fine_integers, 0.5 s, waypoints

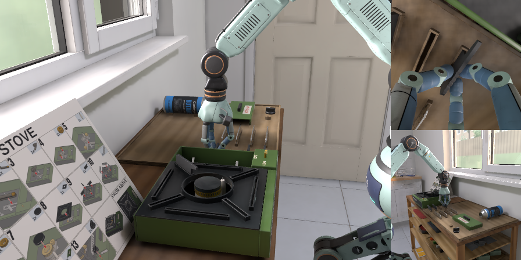R 476 47 40, 1 0 -100, 100 0 1, 9, tips 0 -12 147, 10 7 147, -11 7 147. Base. Camera 293 1041 497, 22 -90 -37, -97 -22 -3
47563,4712,3983,22167,22202,65,896,0,-1199,14690,1048,679,14698,-1097,693,14700,0,0,0

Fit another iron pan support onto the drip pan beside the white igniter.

47586,4721,3958,22179,22308,67,52,0,23,14015,-748,-413,13605,748,-390,13644,-1,-88,1
